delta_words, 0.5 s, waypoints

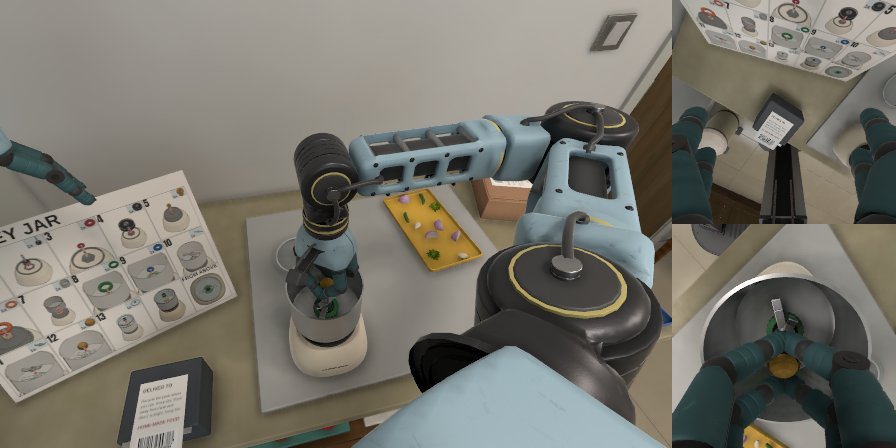R -15 449 294, -1 100 -3, -90 0 43, 0, tips 19 -3 130, 19 4 131, -19 3 129, -19 -3 130. L -381 278 279, 0 100 0, 69 0 72, 112, tips 19 66 131, 19 -66 131, -19 -66 131, -19 66 131. Base. Head -46 46. Camera 658, 0 72 69, 100 0 0

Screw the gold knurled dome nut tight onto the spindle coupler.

R left 2 down 28 near 2 tipleft 1 open 1t499506497i500488494m500491495r500508497 L right 0 B500500500
